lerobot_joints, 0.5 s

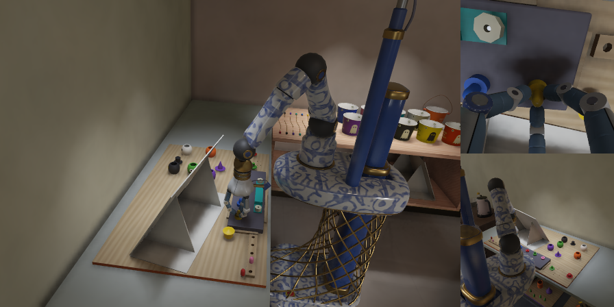R joints -64 36 -23 116 25 32 -42, 351 296 62, 0 1 -100, 41 91 1, 17, tips 0 -17 146, 15 8 146, -15 8 146. Torso joints 556. Base. Camera 309 1219 787, 8 -88 -47, -99 -12 6
{"j1.pos": -64.0, "j2.pos": 36.2, "j3.pos": -22.5, "j4.pos": 115.7, "j5.pos": 25.2, "j6.pos": 32.3, "j7.pos": -42.2, "grip.pos": 12, "thumb_x.pos": 0.0, "thumb_y.pos": -16.5, "thumb_z.pos": 146.1, "index_x.pos": 14.7, "index_y.pos": 8.3, "index_z.pos": 146.2, "middle_x.pos": -14.5, "middle_y.pos": 8.2, "middle_z.pos": 146.1, "t1.pos": 556.0, "forward.pos": 0.0, "left.pos": 0.0, "turn_left.pos": 0.0}

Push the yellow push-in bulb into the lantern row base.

{"j1.pos": -64.7, "j2.pos": 34.8, "j3.pos": -23.3, "j4.pos": 115.8, "j5.pos": 24.3, "j6.pos": 33.6, "j7.pos": -41.4, "grip.pos": 10, "thumb_x.pos": 0.0, "thumb_y.pos": -13.6, "thumb_z.pos": 146.6, "index_x.pos": 13.1, "index_y.pos": 7.3, "index_z.pos": 146.6, "middle_x.pos": -12.4, "middle_y.pos": 6.7, "middle_z.pos": 146.5, "t1.pos": 556.0, "forward.pos": 0.1, "left.pos": 0.0, "turn_left.pos": 0.0}
